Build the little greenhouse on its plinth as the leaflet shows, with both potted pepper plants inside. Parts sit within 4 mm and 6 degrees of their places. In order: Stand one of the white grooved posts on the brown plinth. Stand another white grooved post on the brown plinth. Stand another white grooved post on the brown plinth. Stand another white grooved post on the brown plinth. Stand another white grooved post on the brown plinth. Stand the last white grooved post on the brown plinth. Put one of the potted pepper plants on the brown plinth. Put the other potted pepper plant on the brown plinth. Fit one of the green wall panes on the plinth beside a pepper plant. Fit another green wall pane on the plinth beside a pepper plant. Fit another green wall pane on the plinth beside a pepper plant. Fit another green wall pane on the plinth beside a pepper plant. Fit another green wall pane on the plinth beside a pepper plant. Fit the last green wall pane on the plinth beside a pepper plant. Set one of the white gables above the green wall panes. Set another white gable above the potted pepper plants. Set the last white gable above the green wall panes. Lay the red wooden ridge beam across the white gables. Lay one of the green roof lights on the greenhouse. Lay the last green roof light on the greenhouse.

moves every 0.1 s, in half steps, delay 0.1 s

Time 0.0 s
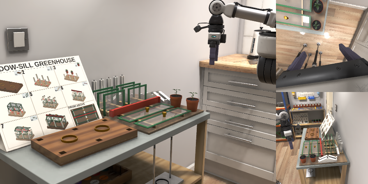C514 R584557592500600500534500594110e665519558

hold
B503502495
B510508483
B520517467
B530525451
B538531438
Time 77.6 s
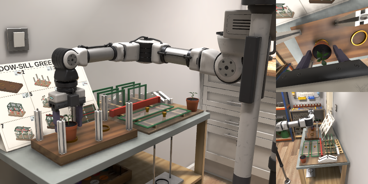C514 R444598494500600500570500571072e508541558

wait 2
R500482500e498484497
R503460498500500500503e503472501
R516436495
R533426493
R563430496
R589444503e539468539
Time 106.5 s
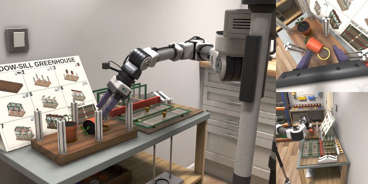C514 R468590518441579484467494594072e565541592

R488480481510466486500
R488480481510466486500
R488480481510466486500e461470487
R489482479508464486500e461478487
R489482479506464487500e461488487
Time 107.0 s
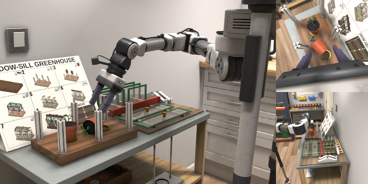C514 R465585513456587477441492580072e555533590

R490482480504464488500e460496485
R490482480503464489500e460500485
R490486480501464490500e459504483
R490490480501466490500
R490500485502470492500
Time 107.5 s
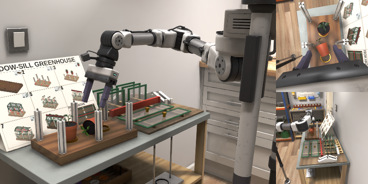C514 R462581508474591469418496558072e545532586

R493512488500478493500
R496532493500488496500
R499546498
R500538500
R501522502
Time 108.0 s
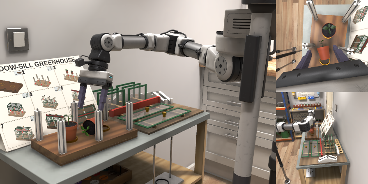C514 R461586506484593466410501543072e539536584

hold
R500502500
hold
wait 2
R500514500e500502500
R500530500498498501500e500508500
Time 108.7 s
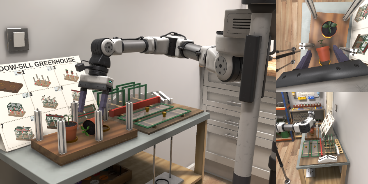C514 R461589506484593466410500544072e539538584

R501550502
R501558502
R500558500
R500546500
R500528500
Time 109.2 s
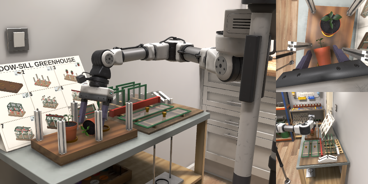C514 R461601506484592465410501543072e540545584

R500512500
R500504500
hold
R500500500502500499460
R500498500500500500460
